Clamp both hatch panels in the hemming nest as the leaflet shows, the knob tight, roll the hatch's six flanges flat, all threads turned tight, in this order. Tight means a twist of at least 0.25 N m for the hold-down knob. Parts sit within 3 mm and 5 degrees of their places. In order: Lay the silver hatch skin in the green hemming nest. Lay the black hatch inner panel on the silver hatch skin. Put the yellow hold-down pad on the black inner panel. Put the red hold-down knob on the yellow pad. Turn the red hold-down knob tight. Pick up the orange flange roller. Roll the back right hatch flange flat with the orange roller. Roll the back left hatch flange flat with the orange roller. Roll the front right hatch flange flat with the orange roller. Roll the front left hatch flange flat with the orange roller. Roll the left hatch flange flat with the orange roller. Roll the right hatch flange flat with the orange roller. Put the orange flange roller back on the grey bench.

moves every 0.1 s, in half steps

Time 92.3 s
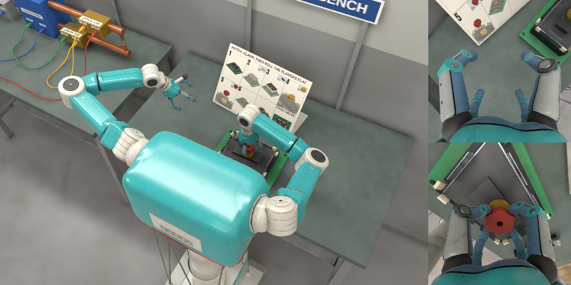C556 R523856484500600500592500461045t500471622i529500622m500530623r471500622e575815437 L456828531553583521574467441094t500553624i554500623m500446623r446500623e360777495

Ri468499483r533499483
Rt500517493i474499489m500475489r526499489
R498492500500498500500t500506498i491500497m500491497r509500497
Rt500499500i501500500m500501500r499500500
R498492500500496500500t500498500i502500500m500502500r498500500
R498492500500492500500t500497500i503500500m500502500r498500500
R498494498500474500500t500496500i504500500m500503500r497500500
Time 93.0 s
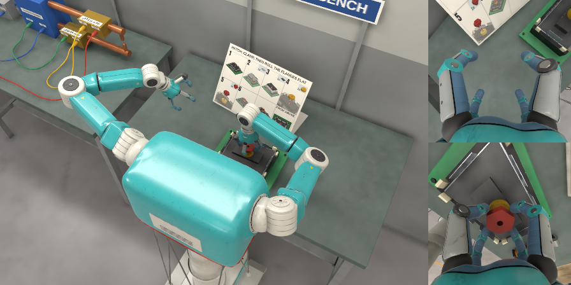C556 R523855485500600500594500466052t500468622i532500623m500533623r467500623e575814438 L456828531553583521574467441094t500553624i554500623m500446623r446500623e360777495

R500498498500452500500t500496500i505500500m500505500r495500500
R500498498500426498500t500496500
R500498498500404498500i503500500m500503500r497500500
R500498498498394498500m500501500
